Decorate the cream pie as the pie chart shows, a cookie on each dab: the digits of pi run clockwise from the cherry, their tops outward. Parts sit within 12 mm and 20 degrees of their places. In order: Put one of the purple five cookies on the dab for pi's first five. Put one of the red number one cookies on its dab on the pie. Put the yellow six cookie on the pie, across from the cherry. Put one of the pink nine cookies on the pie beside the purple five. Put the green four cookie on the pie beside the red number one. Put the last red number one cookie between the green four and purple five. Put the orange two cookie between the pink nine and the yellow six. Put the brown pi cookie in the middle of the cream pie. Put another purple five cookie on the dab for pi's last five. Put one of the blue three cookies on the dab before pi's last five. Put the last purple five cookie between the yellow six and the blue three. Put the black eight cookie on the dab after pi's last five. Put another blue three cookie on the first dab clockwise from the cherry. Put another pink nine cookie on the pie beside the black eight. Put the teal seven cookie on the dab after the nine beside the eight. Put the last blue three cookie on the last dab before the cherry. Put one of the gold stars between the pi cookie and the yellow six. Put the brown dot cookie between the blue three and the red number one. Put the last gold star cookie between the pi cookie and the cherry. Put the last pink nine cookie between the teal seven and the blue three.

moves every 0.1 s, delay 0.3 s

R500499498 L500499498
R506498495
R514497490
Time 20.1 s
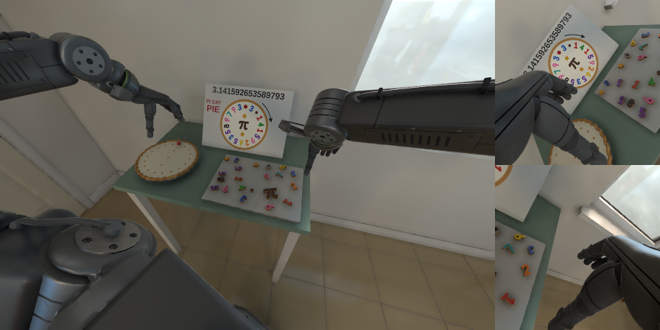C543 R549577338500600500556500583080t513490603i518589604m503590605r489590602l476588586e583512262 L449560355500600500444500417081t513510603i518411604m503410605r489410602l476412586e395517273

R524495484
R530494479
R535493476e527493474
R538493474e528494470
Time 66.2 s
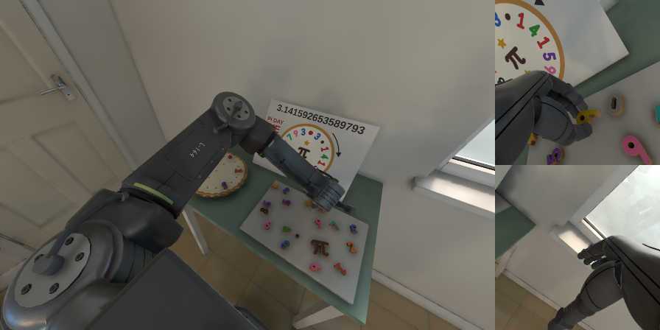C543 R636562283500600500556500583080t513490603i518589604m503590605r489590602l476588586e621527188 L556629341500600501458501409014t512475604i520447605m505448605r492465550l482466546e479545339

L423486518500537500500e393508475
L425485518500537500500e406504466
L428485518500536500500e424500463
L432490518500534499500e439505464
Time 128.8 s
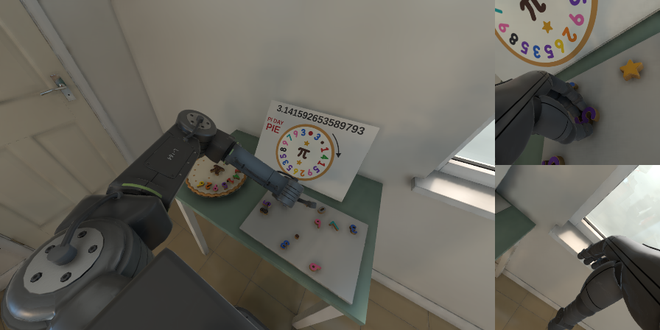C543 R636562283500600500556500583080t513490603i518589604m503590605r489590602l476588586e621527188 L540638348500600500477500403016t513475605i520446605m505447605r492466556l482467550e469558341

L496487500i499503499m500504499l501500498e495491501
L488477504500499499500t501495499r500500498l500500498e485483502
L475468509500497500500r500500498l500500498
L459467516500496500500r500500498
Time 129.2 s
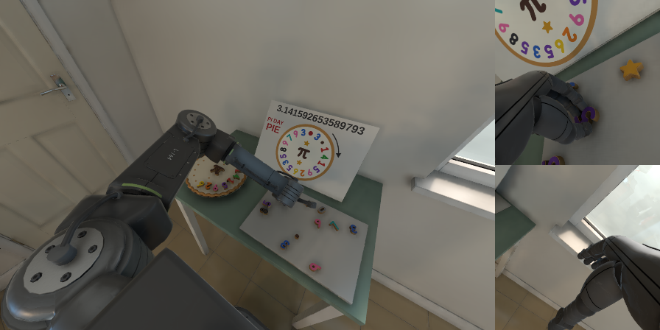C543 R636562283500600500556500583080t513490603i518589604m503590605r489590602l476588586e621527188 L540638348500600500477500403014t513473604i520446605m505446605r492466554l482467549e469558341

L444471521500495500500
L434479525500495500500e433488490
L430485527500495500500t500494498r500499499l500499499e431490485
L428490528500495500500
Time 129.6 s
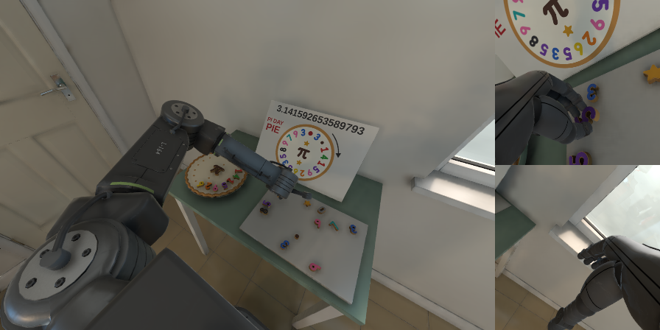C543 R636563283500600500556500583080t513490603i518589604m503590605r489590602l476588586e621527188 L533629351500600500479500402014t513473605i519446605m506447605r492467551l482467547e460552341

L428494528500494501500
L427499527500494501500
L428500527500495501500e442512465
L427500528500495500500
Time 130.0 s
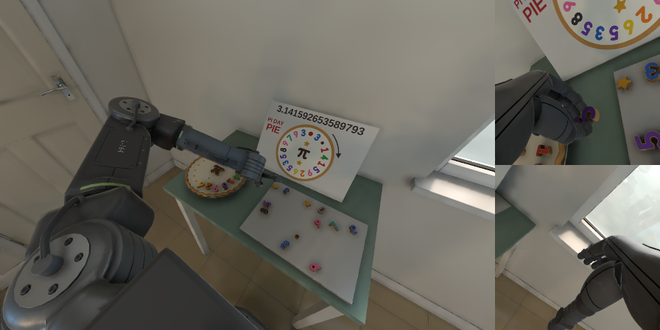C543 R636563283500600500556500583080t513490603i518589604m503590605r489590602l476588586e621527188 L510624360501600500485500401014t513473604i519446605m506447605r492466550l482466546e436549336

L427500528501495500500
L427499528501494500500
L428499527501494501500
L431500526500495501500
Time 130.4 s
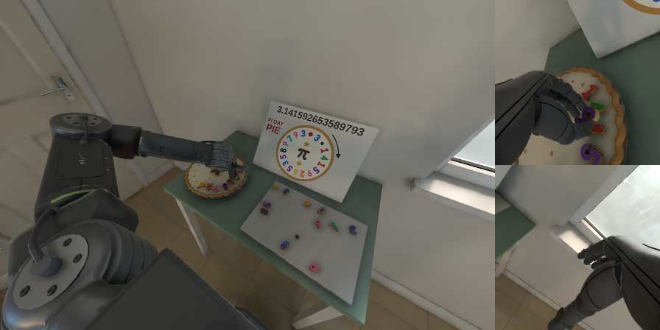C543 R636563283500600500556500583080t513490603i518589604m503590605r489590602l476588586e621527188 L482623371500600500492500400014t513473604i519446605m506447605r492466550l482466545e411553321

L436502524500495501500
L447504520500496500500
L461507514501497500500
L476508509501498500500
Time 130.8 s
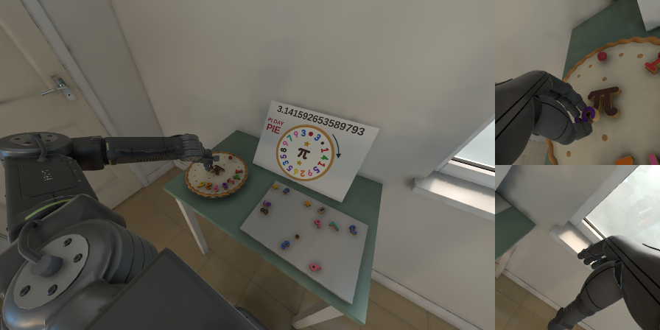C543 R636563283500600500556500583080t513490603i518589604m503590605r489590602l476588586e621527188 L458623381500600500498500400014t513473604i519446605m506447605r492466550l482466545e401555310

L488505504
hold
hold
hold
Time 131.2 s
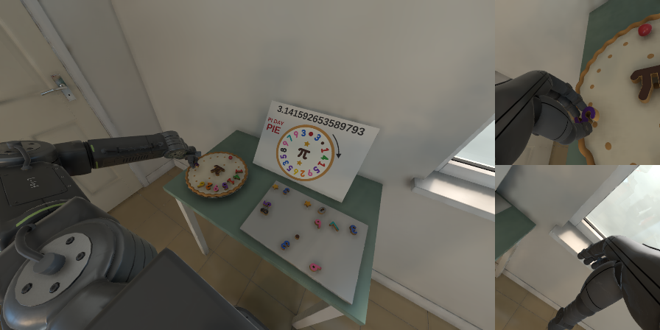C543 R636563283500600500556500583080t513490603i518589604m503590605r489590602l476588586e621527188 L445625385500600500501500400014t513473604i519446605m506447605r492466550l482466545e400555307

hold
hold
L501499498
hold
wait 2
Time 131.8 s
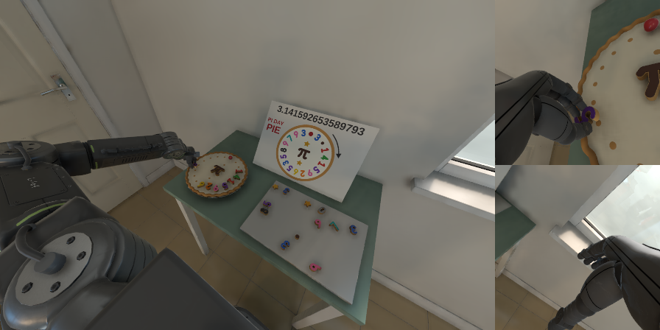C543 R636563283500600500556500583080t513490603i518589604m503590605r489590602l476588586e621527188 L444626386500600500502500400014t513473604i519446605m506447605r492466550l482466545e400555307

L500504499500502500500
L500510498500505501500
L500513498500505501500
L500512498500504500500
L500509499
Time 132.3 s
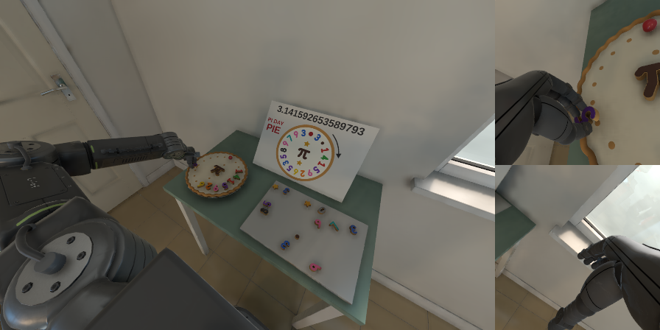C543 R636563283500600500556500583080t513490603i518589604m503590605r489590602l476588586e621527188 L445626386500600500501500400014t513473604i519446605m506447605r492466550l482466545e400555307

L500505499
L500503499
hold
Lt499495499r500499499
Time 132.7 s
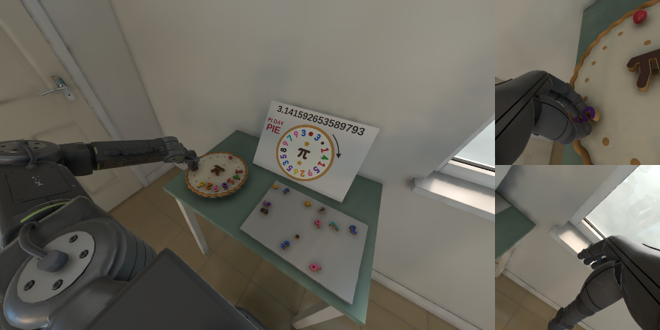C543 R636563283500600500556500583080t513490603i518589604m503590605r489590602l476588586e621527188 L445631386500600500496500400014t513473604i519446605m506447605r492466550l482466545e400555308

hold
hold
L499498499t500497500i500501500m500502500
Lt501500500i500499500m500500501r500501501
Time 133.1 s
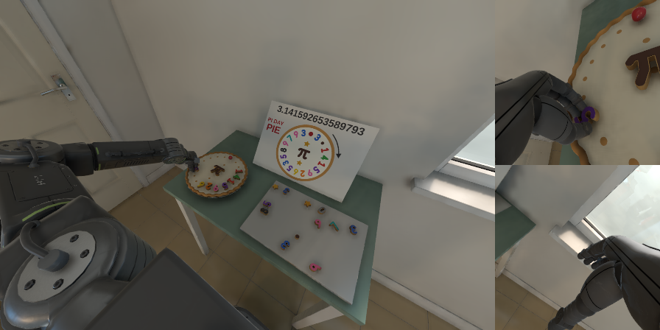C543 R636563283500600500556500583080t513490603i518589604m503590605r489590602l476588586e621527188 L445632386500600500496500400014t513474604i519446605m506447605r492465550l482466545e401555309

L500497499t501501500m500499500
Lt501501499i500498500m500498499
L500497499t500502499i500497500m500497499
L500497499t500503500i500497500m500497500
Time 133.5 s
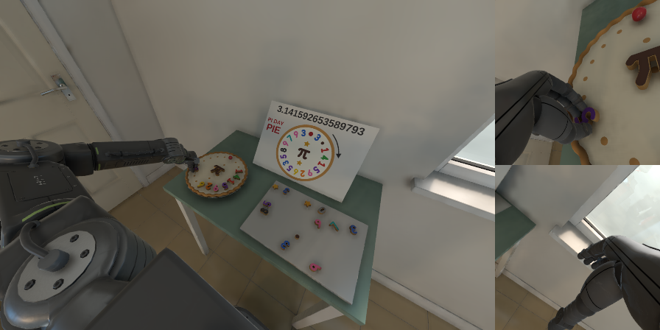C543 R636563283500600500556500583080t513490603i518589604m503590605r489590602l476588586e621527188 L445631386500600500496500400016t513474605i520446605m506447606r492465550l482466545e400555308

L500494499t500509500i500491500m500492500r500500502l500500501
L500491499t500510500m500491500
L499486499t500508500r500501502l500500501
L502482498500501500500r500501502l500500501
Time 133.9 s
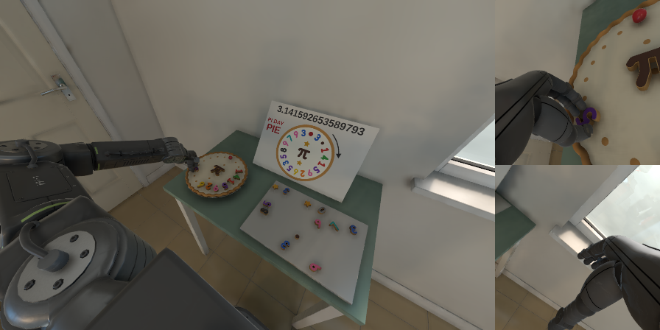C543 R636563283500600500556500583080t513490603i518589604m503590605r489590602l476588586e621527188 L445631385500600500496500400021t513477604i520443605m506444605r492466550l482466545e400555308

L514483496500505500500r500500502l500500501
L530486492500510500500r500500502l500500501
L549491487500515500500r500499502l501501503
L564494483500519500500
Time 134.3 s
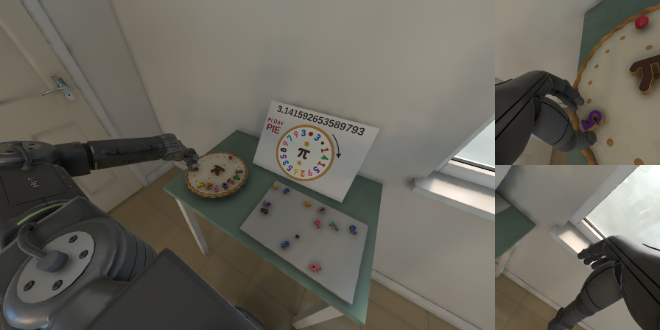C543 R636563283500600500556500583080t513490603i518589604m503590605r489590602l476588586e621527188 L445626385500600500495500400038t513486604i520435605m506435605r492467553l482466547e399555307

L573497481500522500500r500500501
L576498480500523500500l500500501
Re500500500 L577499479500524500500e532494534
L577499479500524500500e537492535
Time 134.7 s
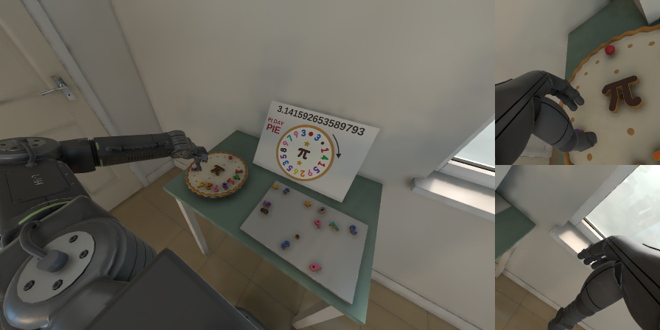C543 R636563283500600500556500583080t513490603i518589604m503590605r489590602l476588586e621527188 L462623381500600500477500403038t513486604i520435605m506435605r492466555l482467550e404554313

L577499480500524499500e542491535
L576499480500523499500e547493534
L576499480500523499500e551494532
L577499479500523499500e556496530
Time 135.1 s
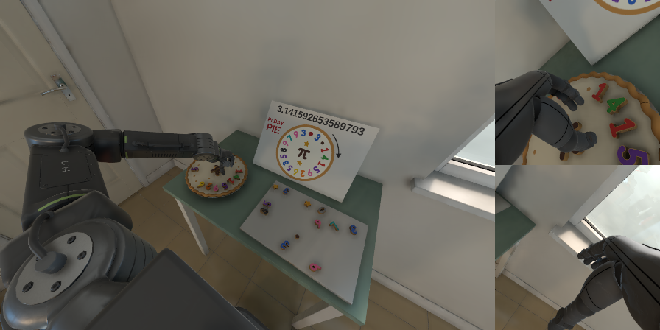C543 R636563283500600500556500583080t513490603i518589604m503590605r489590602l476588586e621527188 L489623375499600501451500413038t513486604i520435605m506435605r492466556l482467550e416552325

L577501479500523500500e560497527
Re499498501 L576503479500523499500e562498523
L569511482500522499500
L559520484500520499500
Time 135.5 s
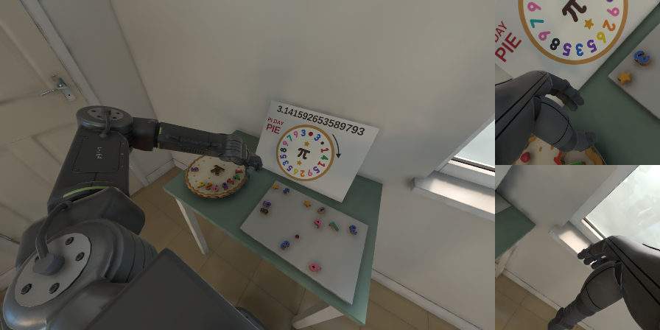C543 R636563283500600500556500583080t513490603i518589604m503590605r489590602l476588586e621527188 L516623368499600501429500430038t513486604i520435605m506435605r492466556l482467550e434550335

L541525489500516499500
L524525493500512499500
L509517497
L502508499
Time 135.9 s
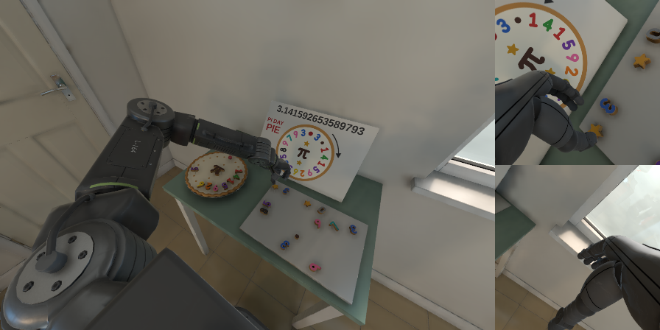C543 R636563283500600500556500583080t513490603i518589604m503590605r489590602l476588586e620526188 L539627362499600500413499450038t513486604i520435605m506435605r492466556l482467550e453552340

L499502500
hold
hold
hold
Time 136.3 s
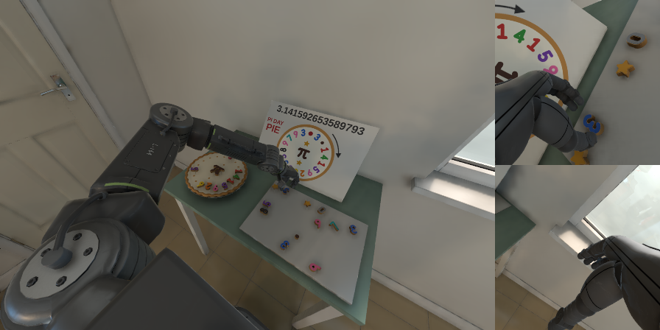C543 R636563283500600500556500583080t513490603i518589604m503590605r489590602l476588586e621526188 L543633361500600500410500457038t513486604i520435605m506435605r492466556l482467550e456554341

hold
L498500500
hold
L498500500
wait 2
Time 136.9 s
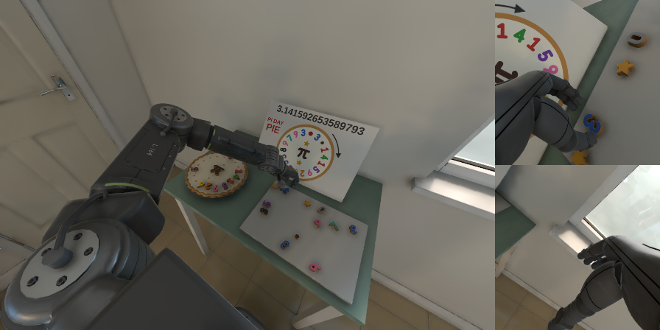C543 R636563283500600500556500583080t513490603i518589604m503590605r489590602l476588586e621526188 L543633361500600500410500457038t513486604i520435605m506435605r492466556l482467550e456554341

hold
L499505500500501500500
L499510500
L499513500
L499512499500501500500
L499509499
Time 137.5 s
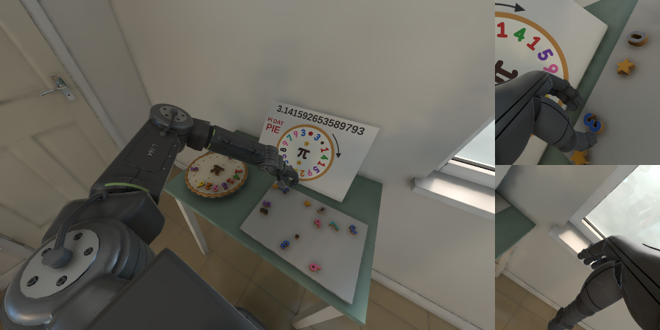C543 R636563283500600500556500583080t513490603i518589604m503590605r489590602l476588586e621526188 L543634362500600500409500458038t513486604i520435605m506435605r492466556l482467550e456555341

L499506499
hold
L499501499
hold
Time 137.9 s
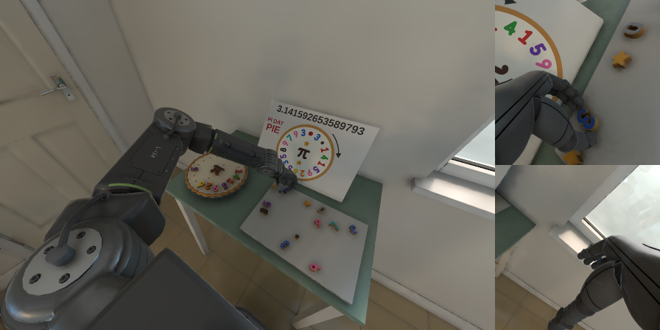C543 R636563283500600500556500583080t513490603i518589604m503590605r489590602l476588586e621526188 L543638362500600500409500459038t513486604i520435605m506435605r492466556l482467550e457557341

hold
Lt500497500i500502500m500503500
Lt500495500i500505500m500505500
hold
Lt500496500i500505500m500505500
Lt500496500i500504500m500504500
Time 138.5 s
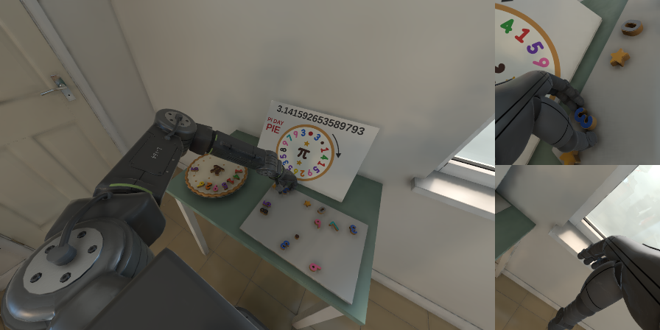C543 R636563283500600500556500583080t513490603i518589604m503590605r489590602l476588586e621526188 L543639361500600500409500459036t513485604i520436605m506436605r492466556l482467550e457557341

Lt500499500i501500500m499500500
Lt500495499i500501499m499502499r500500499l500500499
Lr500500497l500500498
L499498499t500495499i500503500m500504499
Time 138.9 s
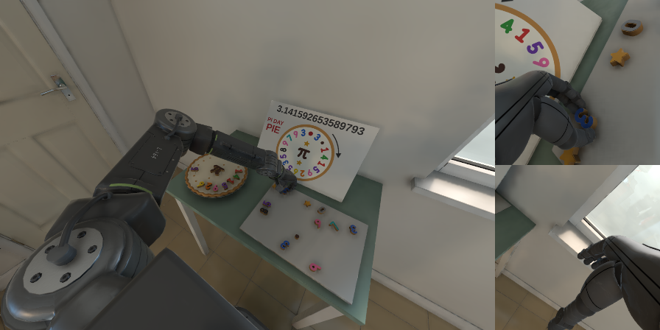C543 R636563283500600500556500583080t513490603i518589604m503590605r489590602l476588586e621526188 L543639362500600500409500459028t513481605i520441605m506441605r492466556l482467550e457557341

L498491499i500503500l500500498
L494483500500501500500r500500498l500500498e494485500
Re501501501 L484473502500503500500r500500498
L471466505500506500500l500499498
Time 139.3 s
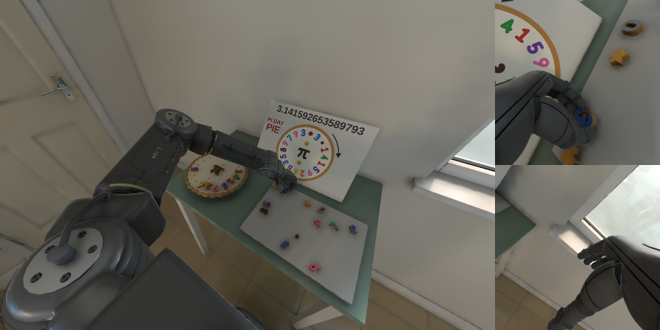C543 R636563283500600500556500583080t513490603i518589604m503590605r489590602l476588586e621526188 L543639361500600500409500459026t513480604i520441605m505441605r492466553l482467548e457557341

L454468507500508500500e454485492
L440473509500509500500r500499499e441492485
L431482510500510500500
L428487511500511500500
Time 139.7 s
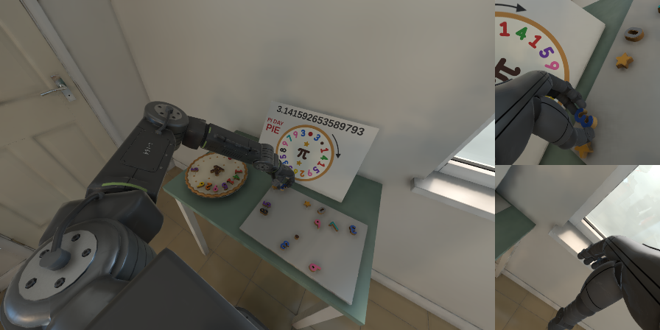C543 R636563283500600500556500583080t513490603i518589604m503590605r489590602l476588586e621527188 L536630363500600501407500463026t513480604i520442605m505442605r492466551l482466546e447550339

L427492511499511500500
L426496511499511500500
L426499511499511500500
L426500511500511501500
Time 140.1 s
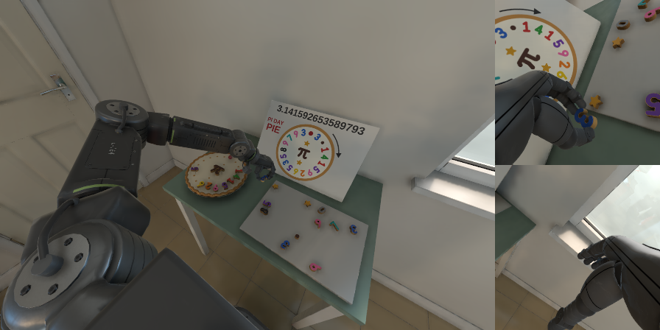C543 R636562283500600500556500583080t513490603i518589604m503590605r489590602l476588586e621527188 L514623366500600501404500474026t513480604i520442605m505442605r492466550l482466546e426550332

L425500512500511501500
L425499512500511500500
L425500512500511500500
L427500511500510500500
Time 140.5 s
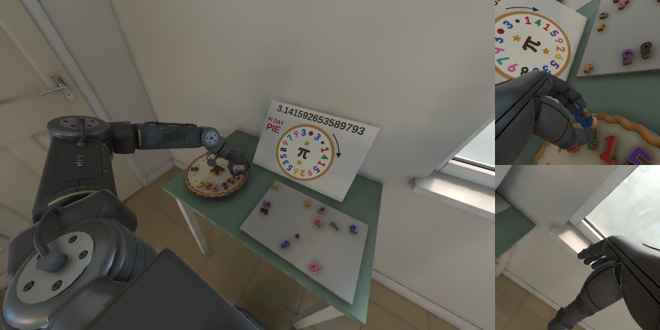C543 R636562283500600500556500583080t513490603i518589604m503590605r489590602l476588586e621527188 L489622371500600501401500486026t513480604i520442605m505442605r492466550l482466546e412553322

L432501510500509501500
L439503509500508501500
L453506507500507501500
L468508505500505501500
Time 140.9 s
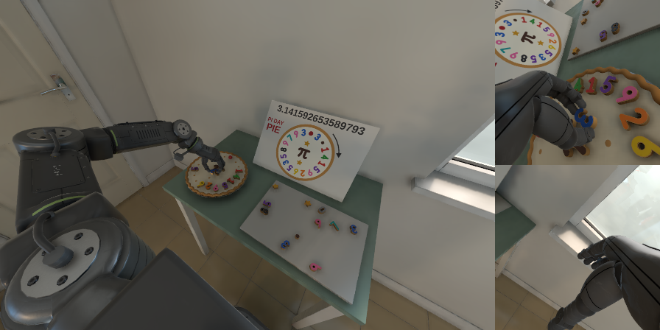C543 R636562283500600500556500583080t513490603i518589604m503590605r489590602l476588586e621527188 L467622374501600501400501497026t513480604i520442605m505442605r492466550l482466546e407554317

L483507502500503501500
hold
hold
L499499499
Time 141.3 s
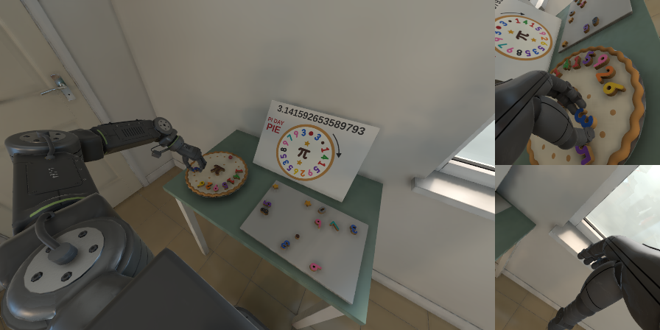C543 R636562283500600500556500583080t513490603i518589604m503590605r489590602l476588586e621527188 L449625377500600501400500506026t513480604i520442605m505442605r492466550l482466546e406555315

Lt499495499r499499499
hold
hold
hold
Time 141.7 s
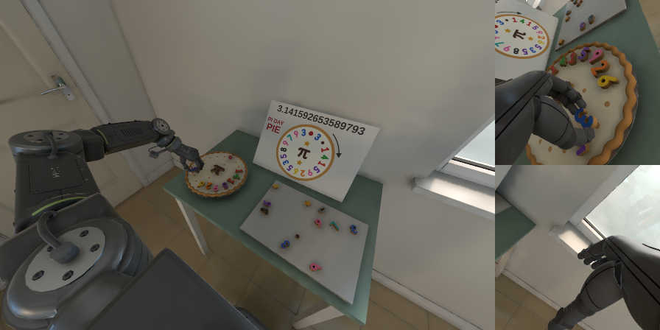C543 R636562283500600500556500583080t513490603i518589604m503590605r489590602l476588586e621527188 L447625378500600500400500507026t513480604i520442605m505442605r492466550l482466546e406555316

L501499498
hold
hold
hold
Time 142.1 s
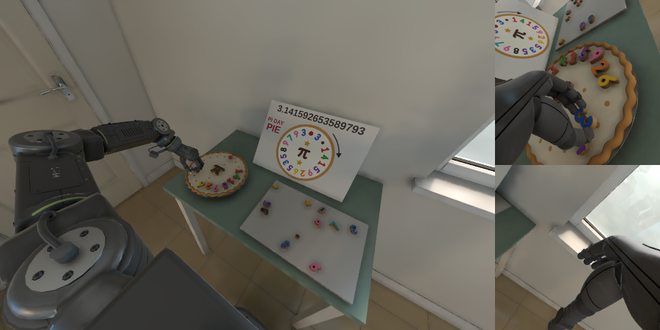C543 R636562283500600500556500583080t513490603i518589604m503590605r489590602l476588586e621527188 L447625378500600500400500507026t512480604i520442605m505442605r491465550l482466545e406555316

L500504500500501499500
L501510500499502499500e507500508
L501513500499503500500e509499509
L501512500
L500508499
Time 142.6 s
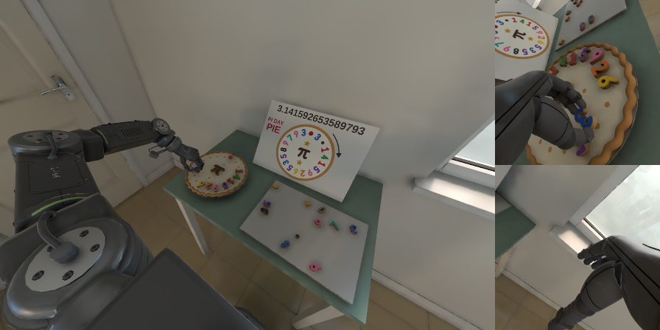C543 R636562283500600500556500583080t513490603i518589604m503590605r489590602l476588586e621527188 L448626377500600501400500507026t512480604i520442605m505442605r491465550l482466545e406555316

L500506499
hold
hold
hold
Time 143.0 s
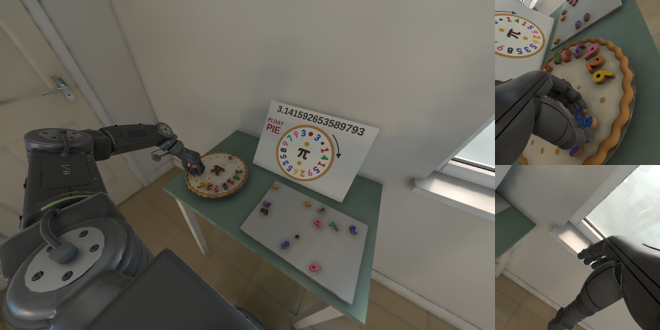C543 R636563283500600500556500583080t513490603i518589604m503590605r489590602l476588586e621527188 L448631378500600499400500510026t512480604i520442605m505442605r491465550l482466545e409556318

hold
Lt500498500i499501500m500501500
L500498498t500499500i500500501m500501500
L500497498t500501500i500499500m500499500
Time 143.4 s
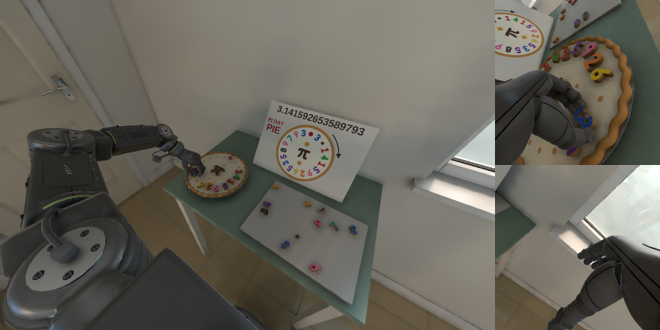C543 R636563283500600500556500583080t513490603i518589604m503590605r489590602l476588586e621527188 L448632378500600499400500510026t512480604i520442605m505442605r491465550l482466545e409556319

L500497499t500502500i500498500m500498500
L500497499t500502500i500497500m500497500
L500497499t500503500i500497500m500497500
L500494499t500502500i500497500r500500502l500500501
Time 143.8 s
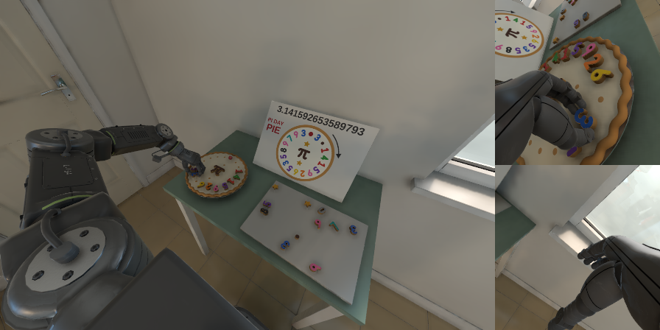C543 R636563283500600500556500583080t513490603i518589604m503590605r489590602l476588586e621527188 L448631378500600500400500510028t512481604i520441606m505441605r491465550l482466545e409556318

L500491499l501501502
L499486499m500499500l501501503
L502482498t501501500r500500502
L513483493500503500500l500501502
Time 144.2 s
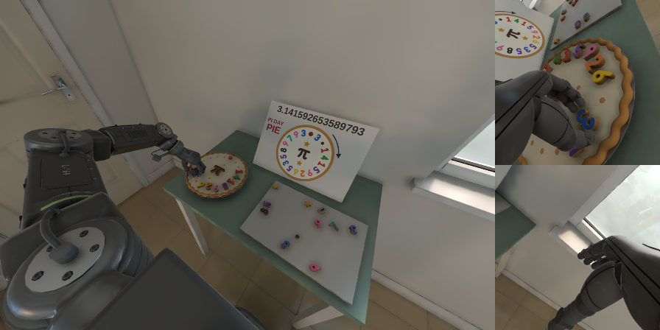C543 R636563283500600500556500583080t513490603i518589604m503590605r489590602l476588586e621527188 L448630378500600500400500510034t512484604i520438605m505437605r491465551l482466546e408555318

L527486487500505500500r500500502
L543491480500507500500l500500502
L555494475500509499500
L564497471500511499500r500501501
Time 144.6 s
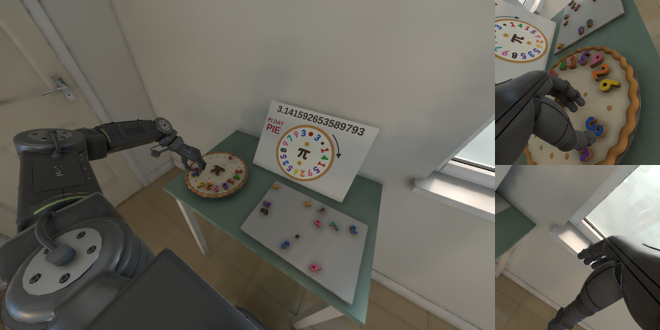C543 R636563283500600500556500583080t513490603i518589604m503590605r489590602l476588586e621527188 L452624376500600500401500512035t513485604i520437605m505437605r491465553l482467549e407554317

L567498469500511499500
Re500500501 L569499469500511500500e521496520
L569499469500511500500r500501501
L569499469500511499500
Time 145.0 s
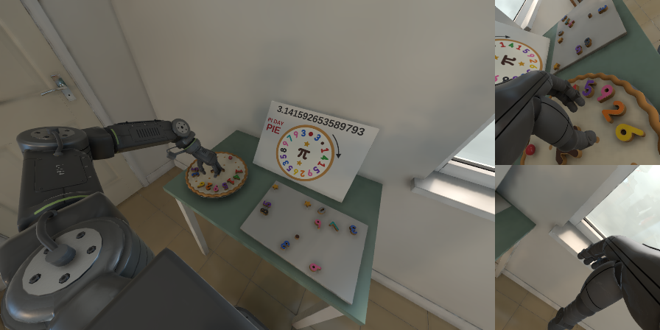C543 R636563283500600500556500583080t513490603i518589604m503590605r489590602l476588586e621527188 L469623369500600500403500522035t513485604i520437605m505437605r491465554l482467550e408554318

L568499468500511499500
L568501468500512499500e541497527
L567504469500512499500e548497527
L561513472500511499500
